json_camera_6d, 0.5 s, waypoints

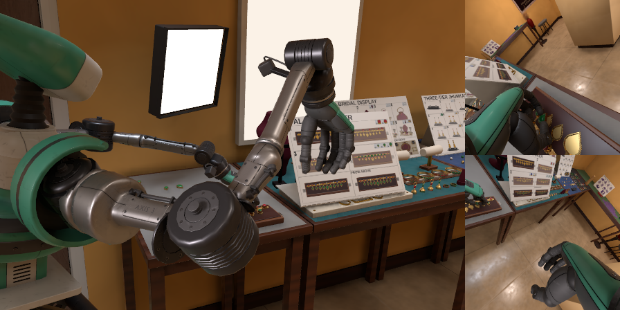R 158 20 792, -15 97 18, 69 -3 72, 36, tips 15 21 124, 21 72 125, 4 72 125, -12 73 122, -27 75 109. L 33 177 1276, 6 95 31, -100 5 1, 5, tips 18 -32 107, 19 -60 109, 6 -44 63, -10 -43 56, -22 -42 51. Base. Camera 600, 2 -95 -31
{"right": {"position": [0.158, 0.020, 0.792], "rotation": [-0.704, -0.229, 0.672, 0.695, -0.025, 0.719], "gripper": 0.036, "thumb": [0.015, 0.021, 0.124], "index": [0.021, 0.072, 0.125], "middle": [0.004, 0.072, 0.125], "ring": [-0.012, 0.073, 0.122], "little": [-0.027, 0.075, 0.109]}, "left": {"position": [0.033, 0.177, 1.276], "rotation": [0.005, 0.307, -0.952, -0.998, 0.055, 0.013], "gripper": 0.005, "thumb": [0.018, -0.032, 0.107], "index": [0.019, -0.060, 0.109], "middle": [0.006, -0.044, 0.063], "ring": [-0.010, -0.043, 0.056], "little": [-0.022, -0.042, 0.051]}, "base": [0.000, 0.000, 0.000]}

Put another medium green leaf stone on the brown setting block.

{"right": {"position": [0.158, 0.021, 0.792], "rotation": [-0.704, -0.229, 0.672, 0.695, -0.025, 0.719], "gripper": 0.036, "thumb": [0.015, 0.020, 0.124], "index": [0.021, 0.073, 0.125], "middle": [0.005, 0.072, 0.125], "ring": [-0.012, 0.073, 0.122], "little": [-0.027, 0.075, 0.109]}, "left": {"position": [0.033, 0.187, 1.280], "rotation": [-0.012, 0.306, -0.952, -0.998, 0.050, 0.029], "gripper": 0.000, "thumb": [0.018, -0.035, 0.105], "index": [0.019, -0.054, 0.106], "middle": [0.006, -0.045, 0.063], "ring": [-0.010, -0.042, 0.056], "little": [-0.022, -0.042, 0.051]}, "base": [0.000, 0.000, 0.000]}
